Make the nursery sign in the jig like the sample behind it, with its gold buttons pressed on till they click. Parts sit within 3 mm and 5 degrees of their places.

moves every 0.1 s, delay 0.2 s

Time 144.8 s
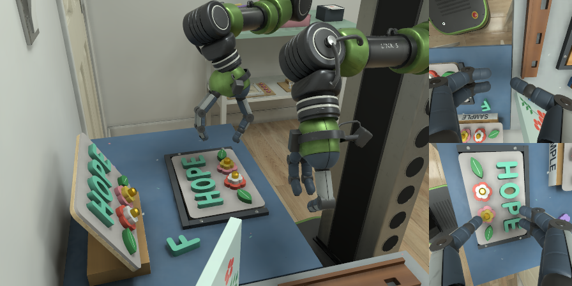C530 R508597434482594471405475480059t500461645i512538647m488538647e554540511 L541596370500600500510500400027t500523629i512479631m488479631e618539422

R511484518
R505492508498500501500
hold
hold
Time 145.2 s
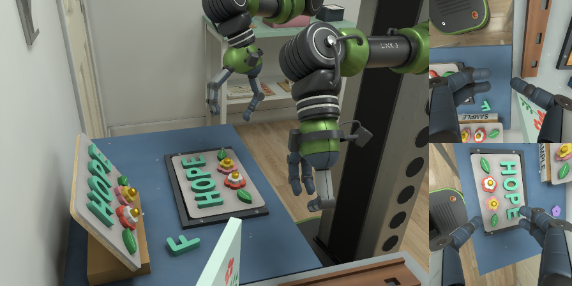C530 R514589443478590463406469482059t500461645i512538647m488538647e566540525 L541596370500600500510500400027t500523629i512479631m488479631e618539422

R501500501
R501500501
hold
hold
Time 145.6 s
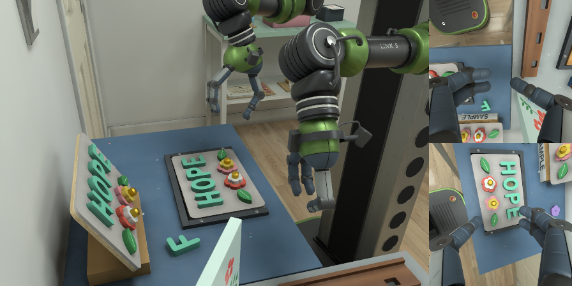C530 R514589443477590463407469482059t500461645i512538647m488538647e566540526 L540596370500600500510500400027t500523629i512479631m488479631e618539422

hold
hold
hold
hold
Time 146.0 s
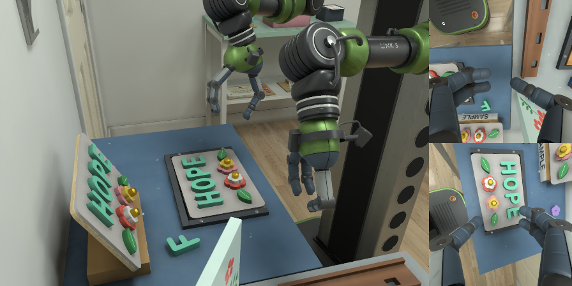C530 R514589443477590463407469482059t500461645i512538647m488538647e566540526 L540596370500600500510500400027t500523629i512479631m488479631e618539422

hold
hold
hold
hold
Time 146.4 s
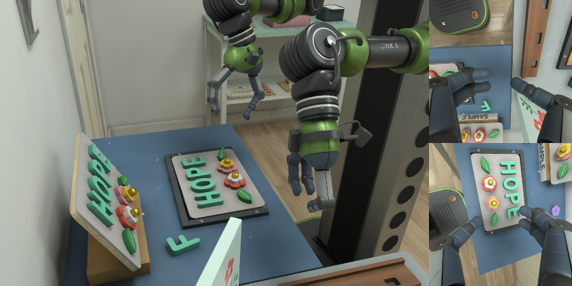C530 R514589443477590463407469482059t500461645i512538647m488538647e566540526 L540596370500600500510500400027t500523629i512479631m488479631e618539422

done
